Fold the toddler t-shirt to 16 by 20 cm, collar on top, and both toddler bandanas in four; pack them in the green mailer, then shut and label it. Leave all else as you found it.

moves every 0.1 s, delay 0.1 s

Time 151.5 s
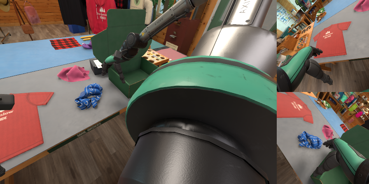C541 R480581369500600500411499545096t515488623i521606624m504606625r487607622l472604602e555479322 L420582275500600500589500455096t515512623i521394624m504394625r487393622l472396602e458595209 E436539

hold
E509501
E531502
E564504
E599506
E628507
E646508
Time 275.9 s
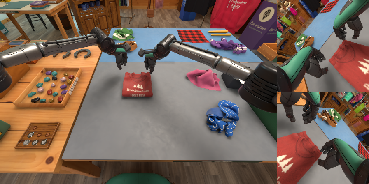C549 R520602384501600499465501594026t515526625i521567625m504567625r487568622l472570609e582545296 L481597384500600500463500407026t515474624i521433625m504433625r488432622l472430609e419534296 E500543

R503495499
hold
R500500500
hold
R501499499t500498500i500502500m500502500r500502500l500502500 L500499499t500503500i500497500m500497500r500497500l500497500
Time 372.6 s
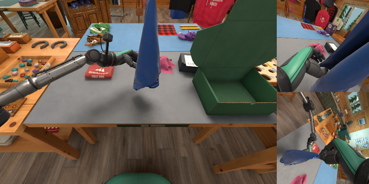C549 R512509351497595531400500491000t513543624i519551626m504550625r487547622l472549609e588500289 L508580362584550480477500403030t515476624i521431625m504431625r488430622l472428610e407556283 E500543

hold
hold
hold
hold
hold
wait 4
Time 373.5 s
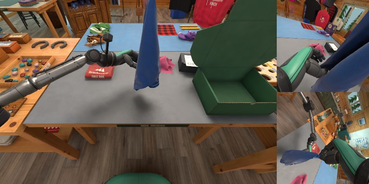C549 R512509351497595531400500491000t513543624i519551626m504550625r487547622l472549609e588500289 L508580362584550480477500403030t515476624i521431625m504431625r488430622l472428610e407556283 E500543

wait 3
Lt500499500r500501500
L502500499t500495500i500504500m500504500r500505500l500505500
L503500499
L505500498t500495500i500504500m500504500r500505500l500505500
L504500498t500496500i500504500m500504500r500505500l500506500
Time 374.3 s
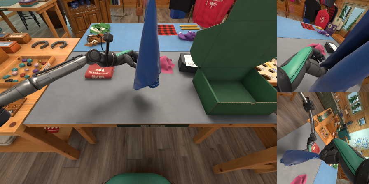C549 R512509351497595531400500491000t513543624i519551626m504550625r487547622l472549609e588500289 L509581362584550480477500403022t515471624i521435625m504435625r488435622l472432610e407556284 E500543

L504500498t500496500i500504500m500504500r500505500l500506500
L504500498t500496500i500504500m500505500r500505500l500506500
Lt500496500i500504500m500505500r500505500l500506500
Lt500496500i500504500m500505500r500505500l500506500
Lt500496500i500504500m500505500r500505500l500507499
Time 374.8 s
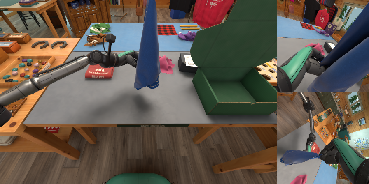C549 R512509351497595531400500491000t513543624i519551626m504550625r487547622l472549609e588500289 L511581361584550480477500403008t515465624i521441625m504442625r488443622l472442610e408556284 E500543

Lt500495500i500505500m500505500r500505500l501507499
Lt500495500i500505500m500505500r500505500l501506500
Lt500495500i500505500m500505500r500506500
Lt500495500i500505500m500505500r500505500l500502500
Lt500494500i500506499m500505500
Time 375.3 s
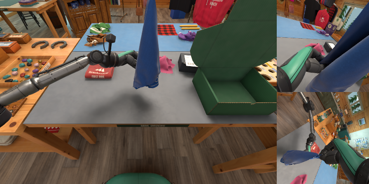C549 R512509351497595531400500491000t513543624i519551626m504550625r487547622l472549609e588500289 L511581361584550480477500403000t515460625i521446626m504449626r488450622l473450610e408556284 E500543

Lt500493499i500507498
Lt500492497i499506498m500503498
Lt501484494i498510497m500505497
Lt502477491i498513495m500507496
Lt503475490i498514494
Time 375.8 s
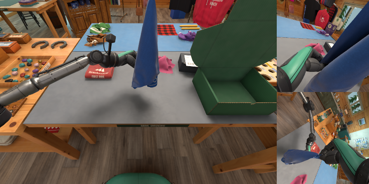C549 R512509351497595531400500491000t513543624i519551626m504550625r487547622l472549609e588500289 L511581361584550480477500403000t514460625i521449626m503451626r488453622l472451609e408556284 E500543

Li499513495
hold
hold
Lm502506497
hold
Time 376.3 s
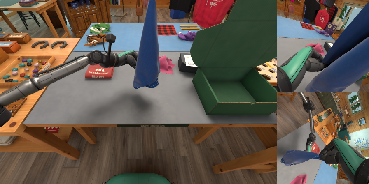C549 R512509351497595531400500491000t513543624i519551626m504550625r487547622l472549609e588500289 L511581361584550480477500403000t515458625i523450625m503452626r488453622l472451609e408556284 E500543

hold
hold
hold
hold
hold
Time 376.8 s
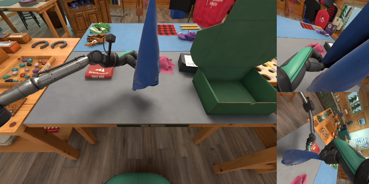C549 R512509351497595531400500491000t513543624i519551626m504550625r487547622l472549609e588500289 L511581361584550480477500403000t515458625i523450625m505451626r488453622l472451609e408556284 E500543

hold
hold
hold
hold
hold
